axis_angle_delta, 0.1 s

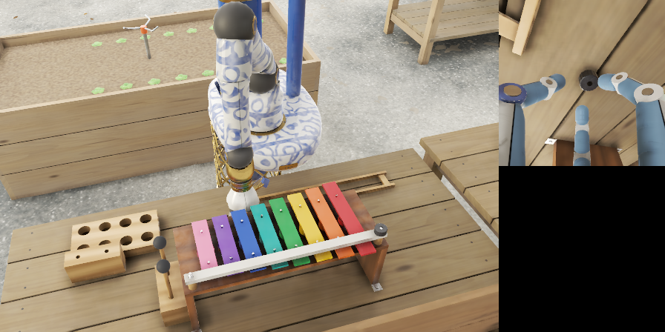R 361 -137 48, 17 -1 -99, 99 0 17, 44, tips 0 -30 147, 26 15 147, -26 15 147. Base. Camera 1171 -316 1040, -72 18 -67, 26 96 -3

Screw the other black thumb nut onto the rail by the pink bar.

position: 0.9 0.1 -0.9; rotation: 0.78 -0.63 0.00 0.5; gripper: 4.5; thumb: 0.0 0.0 0.1; index: 0.0 0.0 0.0; middle: -0.1 0.0 0.0
base: 0.0 0.0 0.0
